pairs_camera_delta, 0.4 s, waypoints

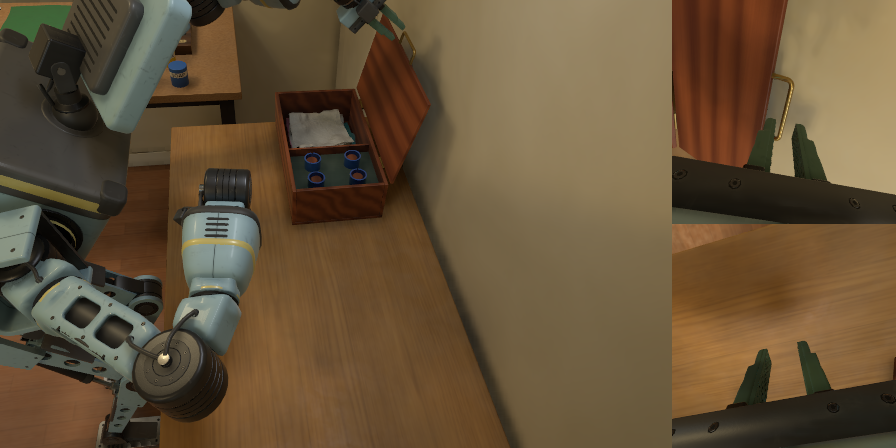R -190 83 1008, -7 67 74, -17 -74 65, 32. L 127 -424 1147, 73 35 59, 67 -57 -48, 20. Base. Camera 959, 7 -66 -74

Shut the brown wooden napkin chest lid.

R: position x=+0 y=+0 z=+0 | L: position x=+41 y=+20 z=+33 rotation rx=-0.1 ry=-0.1 rz=-0.1 | base forward=+0 left=+0 turn_left=+0.0
